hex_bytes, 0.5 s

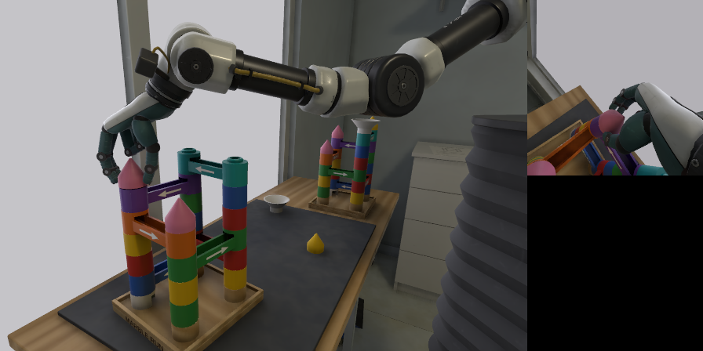R -214 141 489, 0 100 -1, -99 0 15, 37, tips 15 21 124, 24 73 125, 6 73 125, -10 43 56, -22 42 51. Base. Camera 410, 1 27 96, 100 -2 0

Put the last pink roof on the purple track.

8008008008008008009147E76D783F8118A181B80489B82A800800800800800800800800800
